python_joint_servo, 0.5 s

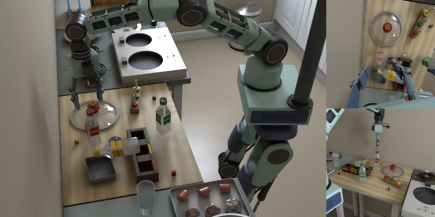R joints -23 51 -26 58 22 75 54, 656 126 1069, 0 2 -100, -81 -59 -1, 76. Torso joints 436. Base. Camera 378 1264 1972, 1 -77 -64, -100 -1 0
arm.servo_j([-0.409, 0.897, -0.458, 1.015, 0.386, 1.305, 0.949])
arm.gripper.move(0.076)
torso.move(0.436)
base.move(0.000, 0.000, 0.000)

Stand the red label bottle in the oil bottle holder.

arm.servo_j([-0.369, 0.900, -0.377, 1.006, 0.322, 1.289, 0.595])
